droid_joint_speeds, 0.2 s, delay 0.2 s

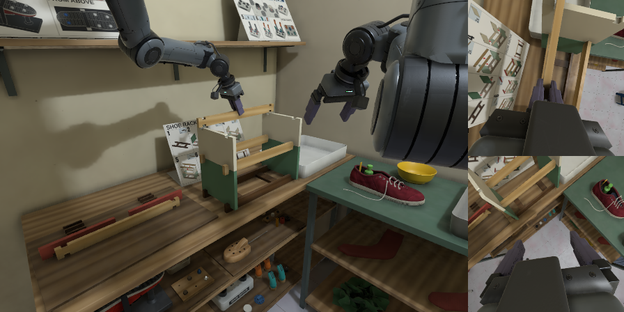R joints -29 -5 5 136 -59 -69 25, 329 -135 405, 49 28 -83, 50 -87 0, 94. L joints 40 23 -31 60 -57 -40 46, 652 212 339, 37 -22 -90, -52 -85 0, 14. Torso joints 779. Base. Camera -380 -121 565, 88 31 -37, 32 -95 -3

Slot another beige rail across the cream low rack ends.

[-0.01, 0.00, -0.01, 0.00, 0.01, 0.00, -0.01, 0.00, -0.02, -0.03, -0.05, -0.12, 0.14, 0.07, -0.12, 1.00, 0.000, 0.000, 0.000, 0.00]
